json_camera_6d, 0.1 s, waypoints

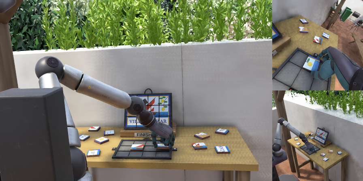R 120 239 1145, 6 89 44, 99 0 -12, 32, tips 16 14 124, 15 77 125, 6 45 63, -10 43 56, -22 42 51. Base. Camera 500, -6 -98 -20
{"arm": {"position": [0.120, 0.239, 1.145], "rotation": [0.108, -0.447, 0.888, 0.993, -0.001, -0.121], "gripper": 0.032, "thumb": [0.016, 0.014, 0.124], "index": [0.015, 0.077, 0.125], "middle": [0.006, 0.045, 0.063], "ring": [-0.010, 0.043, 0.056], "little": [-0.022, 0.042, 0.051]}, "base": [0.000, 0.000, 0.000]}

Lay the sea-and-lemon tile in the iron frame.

{"arm": {"position": [0.121, 0.241, 1.146], "rotation": [0.084, -0.474, 0.877, 0.991, -0.049, -0.122], "gripper": 0.017, "thumb": [0.017, 0.037, 0.120], "index": [0.018, 0.054, 0.120], "middle": [0.006, 0.045, 0.063], "ring": [-0.010, 0.044, 0.055], "little": [-0.022, 0.042, 0.051]}, "base": [-0.001, -0.001, 0.000]}
